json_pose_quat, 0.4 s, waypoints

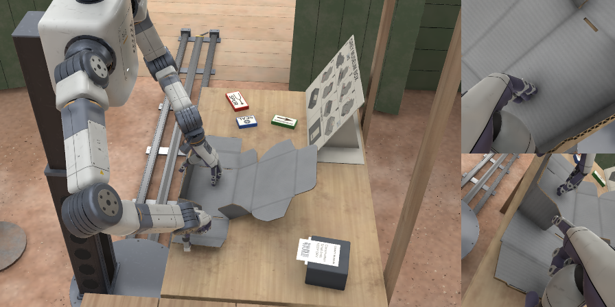R 305 -249 841, 1 -3 -100, 16 99 -2, 62, tips 16 16 108, 27 143 97, 6 44 75, -10 40 66, -21 39 60. L 292 21 838, -38 3 -93, -92 6 38, 96, tips 16 9 122, 21 -106 124, 4 -104 125, -12 -107 122, -28 -104 102. Base. Camera 485 -1335 2134, -5 75 -66, 100 6 0
{"right": {"position": [0.305, -0.249, 0.841], "rotation": [0.007, 0.078, 0.997, -0.012], "gripper": 0.062, "thumb": [0.016, 0.016, 0.108], "index": [0.027, 0.143, 0.097], "middle": [0.006, 0.044, 0.075], "ring": [-0.010, 0.040, 0.066], "little": [-0.021, 0.039, 0.060]}, "left": {"position": [0.292, 0.021, 0.838], "rotation": [0.130, 0.669, -0.718, -0.143], "gripper": 0.096, "thumb": [0.016, 0.009, 0.122], "index": [0.021, -0.106, 0.124], "middle": [0.004, -0.104, 0.125], "ring": [-0.012, -0.107, 0.122], "little": [-0.028, -0.104, 0.102]}, "base": [0.000, 0.000, 0.000]}

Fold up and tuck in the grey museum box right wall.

{"right": {"position": [0.309, -0.213, 0.862], "rotation": [0.004, 0.077, 0.997, -0.009], "gripper": 0.059, "thumb": [0.016, 0.019, 0.107], "index": [0.026, 0.143, 0.097]}, "left": {"position": [0.291, 0.023, 0.826], "rotation": [0.149, 0.661, -0.717, -0.160], "thumb": [0.016, 0.008, 0.123], "middle": [0.008, -0.129, 0.119], "ring": [-0.013, -0.107, 0.121], "little": [-0.028, -0.105, 0.103]}}
